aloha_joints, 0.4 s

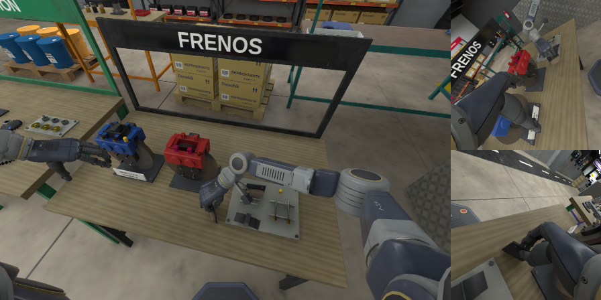R joints 18 60 -97 69 98 -55 -68, 414 48 73, 0 0 -100, -33 94 0, 0, tips 15 40 124, 23 55 125, 6 55 125, -10 40 63, -21 40 56. L joints -102 -62 123 73 99 -100 -78, 437 413 276, 11 -13 -99, -35 92 -16, 96, tips 15 12 123, 21 -106 124, 4 -106 125, -13 -107 122, -28 -104 102. Torso joints 645. Base. Head 0 49. Camera 112 2 743, 66 0 -75, 0 -100 0
[-1.779, -1.088, 2.144, 1.277, 1.726, -1.743, -1.357, 1.00, 0.015, 0.012, 0.123, 0.021, -0.106, 0.124, 0.004, -0.106, 0.125, -0.013, -0.107, 0.122, -0.028, -0.104, 0.102, 0.312, 1.040, -1.690, 1.210, 1.717, -0.962, -1.188, 0.00, 0.015, 0.040, 0.124, 0.023, 0.055, 0.125, 0.006, 0.055, 0.125, -0.010, 0.040, 0.063, -0.021, 0.040, 0.056, 0.645, 0.000, 0.000, 0.000, 0.001, 0.850]

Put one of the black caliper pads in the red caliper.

[-1.778, -1.087, 2.144, 1.278, 1.726, -1.743, -1.357, 1.00, 0.015, 0.012, 0.123, 0.021, -0.106, 0.124, 0.004, -0.106, 0.125, -0.013, -0.107, 0.122, -0.028, -0.104, 0.102, 0.321, 1.056, -1.684, 1.238, 1.714, -0.974, -1.164, 0.00, 0.017, 0.055, 0.118, 0.022, 0.047, 0.122, 0.006, 0.047, 0.122, -0.010, 0.041, 0.059, -0.021, 0.041, 0.053, 0.645, 0.000, 0.000, 0.000, 0.001, 0.850]
